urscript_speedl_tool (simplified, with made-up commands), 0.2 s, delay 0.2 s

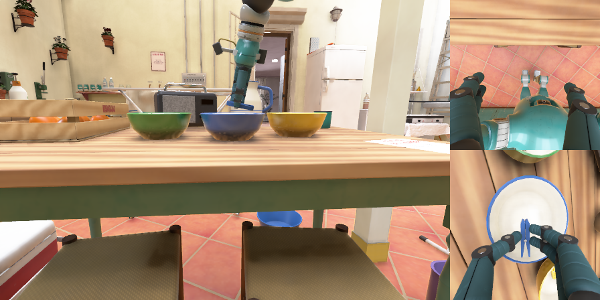R 33 -24 586, -16 93 33, 10 -32 94, 10, tips 0 -14 145, 12 14 146, -12 14 146. L -135 -266 240, 0 100 0, 100 0 3, 126, tips 0 75 145, 12 -74 147, -12 -74 147. Camera 82, 0 18 98, 100 0 0

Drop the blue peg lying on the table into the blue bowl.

right: speedl(in_tool([0.008, 0.031, 0.074, -0.13, 0.05, -0.01]), a=5)
right: rq_move(255)
right: set_thumb([0.000, 0.000, 0.000])
right: set_index([0.000, 0.000, 0.000])
right: set_middle([0.000, 0.000, 0.000])
left: speedl(in_tool([0.000, 0.000, 0.000, 0.00, 0.00, 0.00]), a=5)
left: rq_move(0)
left: set_thumb([0.000, 0.000, 0.000])
left: set_index([0.000, 0.000, 0.000])
left: set_middle([0.000, 0.000, 0.000])
